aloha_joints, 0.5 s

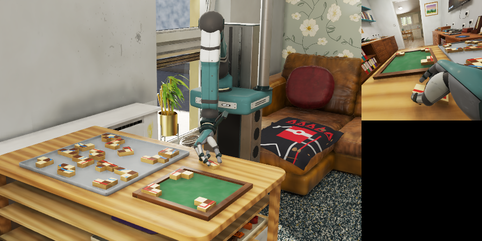R joints -25 47 140 -65 62, 466 234 26, 25 71 -66, 94 -34 0, 21, tips 15 22 124, 15 72 125, 6 43 75. Torso joints 561. Base. Camera 1786 1024 610, -79 -56 -27, -58 82 0
[-0.445, 0.821, 2.438, -1.134, 1.090, 0.22, 0.015, 0.022, 0.124, 0.015, 0.072, 0.125, 0.006, 0.043, 0.075, 0.561, 0.000, 0.000, 0.000]

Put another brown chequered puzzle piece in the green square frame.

[-0.444, 0.847, 2.426, -1.149, 1.090, 0.18, 0.015, 0.026, 0.124, 0.015, 0.069, 0.125, 0.006, 0.043, 0.075, 0.561, 0.000, 0.000, 0.000]
